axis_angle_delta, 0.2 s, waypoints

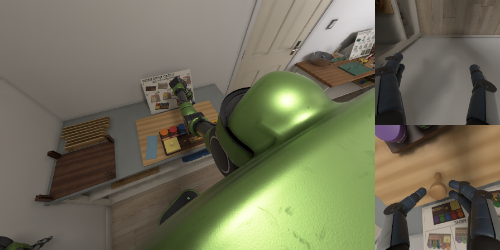R 586 -543 121, 0 0 -100, 65 76 0, 43, tips 0 -31 145, 12 30 146, -12 30 147. L 407 529 84, 11 8 -99, -86 50 -6, 126, tips 0 75 145, 12 -74 147, -12 -74 147. Base. Head -45 55. Camera 85 -51 871, 40 -40 -82, -70 -71 0

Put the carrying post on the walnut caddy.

right position: 0.0 0.0 0.0; gripper: 3.5; thumb: 0.0 0.5 0.0; index: 0.0 -0.4 0.0; middle: 0.0 -0.5 0.0
left position: 0.0 0.0 0.0
